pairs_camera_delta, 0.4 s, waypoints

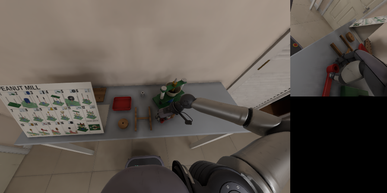R 102 140 582, 1 59 81, -100 5 -2, 15, tips 12 25 104, 20 54 106, 5 51 105, -9 36 47. Base. Head -4 54. Camera 574, 0 -59 -81

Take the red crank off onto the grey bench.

position x=+0 y=+1 z=+0 grip=+13 thumb thumb_x=+0 thumb_y=-8 thumb_z=+0 index index_x=+0 index_y=+8 index_z=+0 middle middle_x=+1 middle_y=+9 middle_z=+0 ring ring_x=+0 ring_y=-2 ring_z=+2
